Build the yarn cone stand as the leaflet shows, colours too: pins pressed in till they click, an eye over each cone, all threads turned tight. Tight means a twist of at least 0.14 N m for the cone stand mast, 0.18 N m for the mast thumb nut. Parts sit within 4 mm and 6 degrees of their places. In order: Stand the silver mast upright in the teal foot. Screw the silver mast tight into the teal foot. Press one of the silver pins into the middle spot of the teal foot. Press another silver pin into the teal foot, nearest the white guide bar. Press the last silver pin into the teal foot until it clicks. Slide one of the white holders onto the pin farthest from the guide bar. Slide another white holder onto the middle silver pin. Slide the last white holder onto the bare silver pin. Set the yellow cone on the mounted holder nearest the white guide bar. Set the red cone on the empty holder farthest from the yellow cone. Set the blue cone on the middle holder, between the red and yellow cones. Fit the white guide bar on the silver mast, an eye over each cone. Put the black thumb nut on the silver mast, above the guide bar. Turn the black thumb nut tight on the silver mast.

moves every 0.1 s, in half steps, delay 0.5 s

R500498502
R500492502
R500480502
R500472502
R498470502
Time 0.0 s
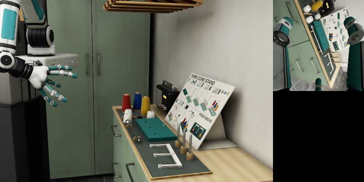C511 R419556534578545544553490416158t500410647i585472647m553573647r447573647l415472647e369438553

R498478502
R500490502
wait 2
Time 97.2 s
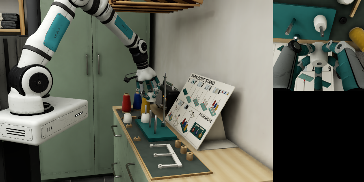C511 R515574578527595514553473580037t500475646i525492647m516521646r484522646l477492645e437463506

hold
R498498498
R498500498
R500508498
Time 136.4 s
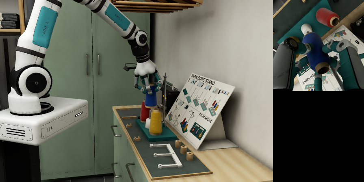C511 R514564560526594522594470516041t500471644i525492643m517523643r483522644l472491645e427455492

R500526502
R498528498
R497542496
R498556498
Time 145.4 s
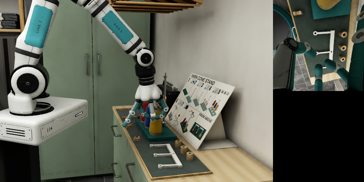C511 R514583504515599507564496423026t500479632i610464632m512517632r488517632l390465632e429454481

R517516481500516502500
R515516481500516502500
R515518481500518502500
R513520483500518502500
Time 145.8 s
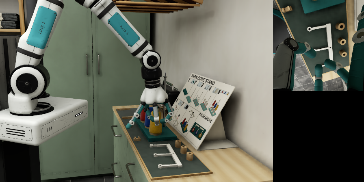C511 R518585500513599506554498416026t500479632i611464631m512517632r488517632l390465632e435456481

R512524486500516502500
R510524488500516500500
R506526491500516500500
R505528493498518502500
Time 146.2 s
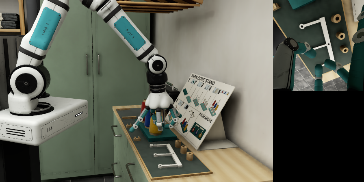C511 R523589495512599505543499410026t500479632i611464631m512517632r488517632l390465632e440458481

R503528493498518502500
R501528496500516502500
R499528496500516502500
R498522498500512500500
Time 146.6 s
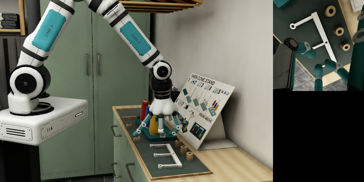C511 R526594492511599503530500405026t500479632i611464631m512517632r488517632l390465632e446461481

hold
hold
R498496498500500500500
hold
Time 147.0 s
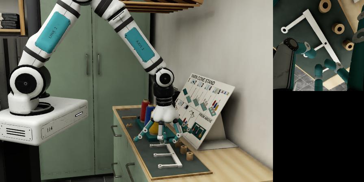C511 R527601491509600502518500402026t500479632i611464631m512517632r488517632l390465632e452464481

hold
R498510498i501499498l497499497
R497524496t500502499i501500499m499498499r501498499l498499498
R497534496t500501500i502499498m500499500r500499500l497499497
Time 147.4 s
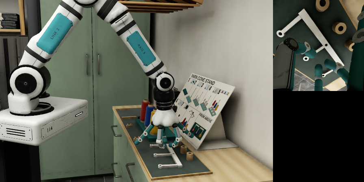C511 R527604491509600501512500401026t500479632i611464631m512517632r488517632l390465632e454466481

R498538498
R498530500t500503498i501500499m498497498r502497498l499499499
R498518500t500502501i502500498m499498501r501498501l497499497
R498508498t500504501m498497501r502497501
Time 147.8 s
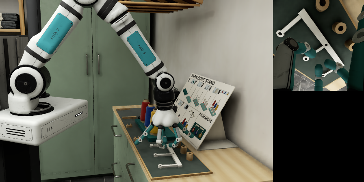C511 R527605491509600501512500401026t500479632i611464631m512517632r488517632l390465632e455466482

R498502498i503499497m498497501r502497501
Rt500504500m497496500r503496500
Rt500505500m497496500r503496500
Rt500505500m497496500r503496500
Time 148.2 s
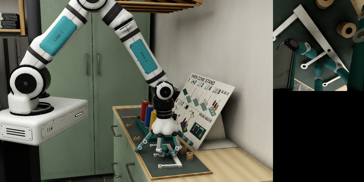C511 R527613491508600501512500401024t500480632i611464631m512516632r488516632l390464632e460470482

Rt500505500m497496500r503496500
Rt500505500m497496500r503496500
Rt500502498i502499498m498498498r502498498l499499499
Rt500506494i499500500m496495494r504495494l502500501
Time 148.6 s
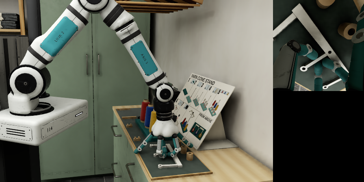C511 R527614491508600501512500401015t500485633i610464632m509512633r491512633l388464630e461470482

Rt500510491i496501503m494492491r506492491l505501504
R498496498t500507494i494502505m496494494r504494494l507502506
R498478498i495502504m495493494l506502505
R498456500502500498500i497501503m496494494l506502505
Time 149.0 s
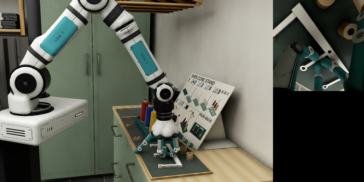C511 R527614491508600501512500401007t500489634i611464631m507509634r493509634l388464630e461470482

R496430503505500493500t500506495i498501501l506502505
R492412510506498487500i499500500l506502505
R487404527507496484500i498501501m496493494l506502504
R482408544509496484500i495502503l505501503
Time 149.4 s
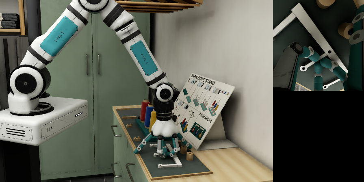C511 R527614491508600501512500401007t500490632i604466637m507510633r493510633l389464631e460470482

R478416557508494486500t500507495i494502504m495493493
R476422566506494491500t500508494m495492492r505492492l505501503
R477426573507496493500i496501502m494491492r506492492l505502503
R475428576505496495500t500509493i499500500m494491491r506491491
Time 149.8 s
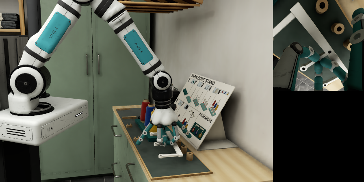C511 R527600492514599504513502401007t500490632i600468640m507510633r493510633l396466637e449463481

R475428576504494499500
R479428575502494500500i498500500l503501501
R486430576502494500500
R490428577502494502500i496501502l503501501
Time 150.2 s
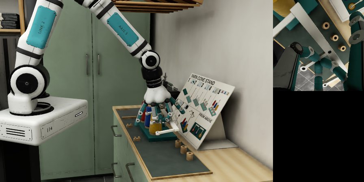C511 R523581504524597510517506402007t500490632i595470643m507510633r493510633l402468641e432455481

R498426576503496504500t500507495m495492492r505492493l503501501
R508426574501496506500t500508494m494491491r506492492
R520428574500494510500t500509494r506491492
R530432574498494513500
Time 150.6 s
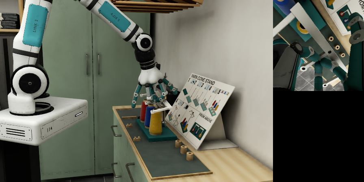C511 R518566521526596513521507402007t500490632i593470643m507510633r493510633l407470643e421453481

R533448577497496515500
R531466578495496515500
R520490565497496515500
R506508546498498511500t500507495m495491492r505492493
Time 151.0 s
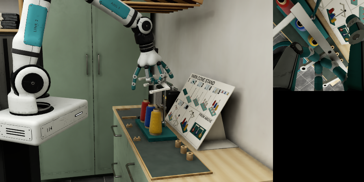C511 R517550539523596514524508403007t500490632i589471645m507510633r493510633l411471645e420453483

R500510520499498506500t500506495m496492492r505493493
Rt500506496m496493493
hold
Rr504493494
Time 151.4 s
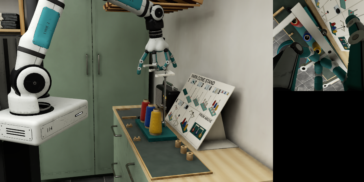C511 R524538556512599511527508404007t500490632i589471645m507510633r493510633l411471645e433457493

hold
R496504499500500498500
R496510499
R498510498500500498500
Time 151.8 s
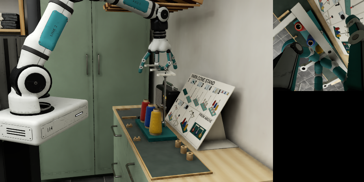C511 R525540562506599510528508404007t500490632i589471645m507510633r493510633l411471645e438460498

R498510498
R498508498498500498500
R498508498
R498508500494500499500
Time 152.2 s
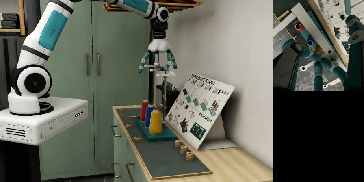C511 R525541562507599510528508404007t500489632i589471645m507510633r493509633l411471645e438460498

R496510501489500498500
R496512501487500496500
R498510498489500496500
R498504498493500497500
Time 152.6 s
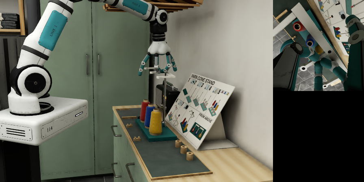C511 R525543562508599509528507404007t500489632i589471645m507510633r493509633l411471645e438460498

R498500498
hold
hold
Rt500503498m498496497r502497497
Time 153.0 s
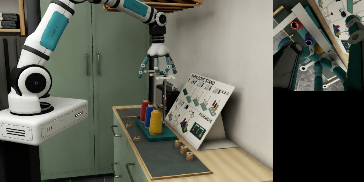C511 R525546562509600502528500404007t500489633i589471645m507510633r493509633l411471645e439462500

Rt500501500m500500501r500499500
Rt500499500m500501500r500501500
Rm501501500r499501500
Rt500498500
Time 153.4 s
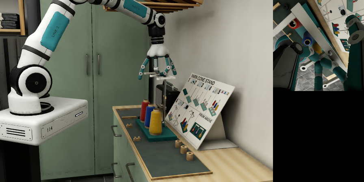C511 R525547562510599499528497404007t500489633i589471645m507510633r493509633l411471645e440462501

Rt500496500i509497495m502503500r498503500l491497495
Rt500493500i513496492m504505500r496505500l487496492
Rt500492500i513496492m505506500r496506500l483494490
Ri513496491l486495490
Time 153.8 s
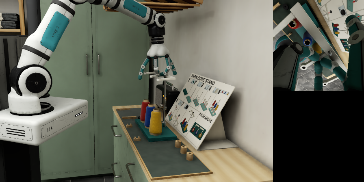C511 R525547562510599500528497404007t500489633i589471645m507510633r493510634l411471645e440462501

Ri510497493m502503500
Ri509497493l494498494
Ri506498495l495499496
Ri504499496l497499498
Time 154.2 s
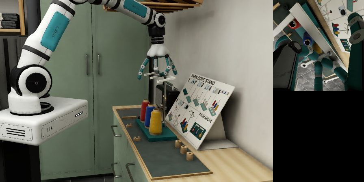C511 R525547562510599500528497404014t500485633i595469642m509512633r491512633l405469642e440462501

Rl498500499
hold
hold
R498482498509500502500
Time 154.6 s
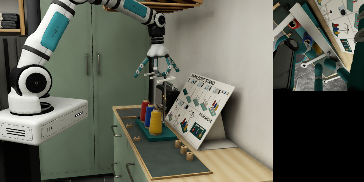C511 R525547562510599500528497404025t500479633i609465633m512517633r488516633l391464632e440462501

R497468494519500505500
R495462485525500502500
R491468473526500499500
R485478454516500499500
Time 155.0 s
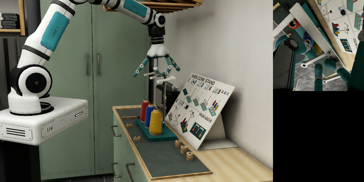C511 R525547562510599500528497404026t500479633i612464629m512517633r488517633l387464629e440462501

R483486440
R486490448490500502500
R490492465482500503500
R495496485486500503500
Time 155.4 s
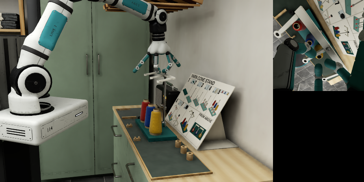C511 R525542561508599511528508404026t500479633i612464629m512517633r488517633l387464629e437460497

Rr500500499
R497498496
hold
hold
